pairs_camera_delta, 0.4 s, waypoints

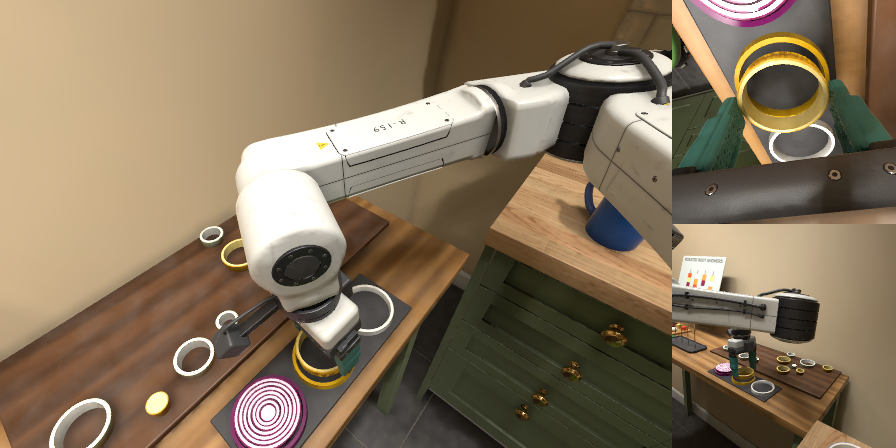R -15 152 434, 10 65 76, -71 -49 51, 75. Base. Camera 459, 0 -72 -69

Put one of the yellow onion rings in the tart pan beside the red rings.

position x=-1 y=+10 z=+10 rotation rx=+0.0 ry=-0.1 rz=-0.1 grip=-3 | base forward=+0 left=+0 turn_left=+0.0
